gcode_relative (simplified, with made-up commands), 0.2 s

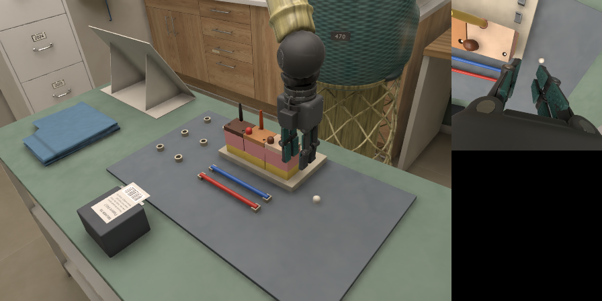R 725 31 139, 0 0 -100, 29 96 0, 32. Base. Camera 1342 215 618, -70 -42 -58, -45 89 -10

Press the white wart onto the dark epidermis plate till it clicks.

G91 G1 X8.2 Y24.0 Z-31.4
